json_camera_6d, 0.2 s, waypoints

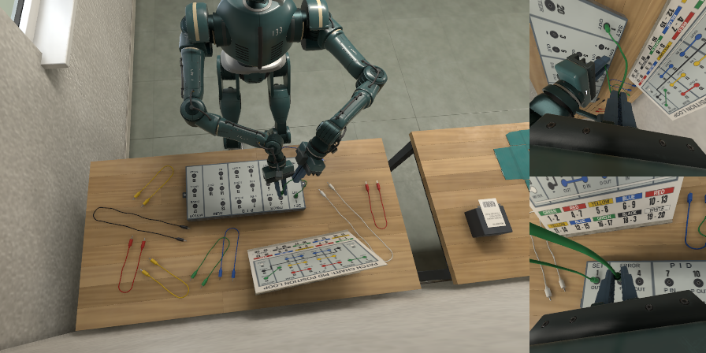R 66 63 1176, 16 84 52, -95 28 -15, 13. L 109 5 1049, -40 66 64, 28 75 -59, 3. Base. Camera 1243, 4 -34 -94
{"right": {"position": [0.066, 0.063, 1.176], "rotation": [0.273, 0.472, -0.838, -0.948, 0.280, -0.151], "gripper": 0.013}, "left": {"position": [0.109, 0.005, 1.049], "rotation": [0.873, 0.054, 0.485, 0.284, 0.752, -0.595], "gripper": 0.003}, "base": [0.000, 0.000, 0.000]}

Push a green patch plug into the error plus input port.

{"right": {"position": [0.066, 0.063, 1.176], "rotation": [0.272, 0.470, -0.840, -0.948, 0.280, -0.151], "gripper": 0.000}, "left": {"position": [0.109, 0.005, 1.049], "rotation": [0.873, 0.054, 0.485, 0.285, 0.752, -0.595], "gripper": 0.006}, "base": [0.000, 0.000, 0.000]}
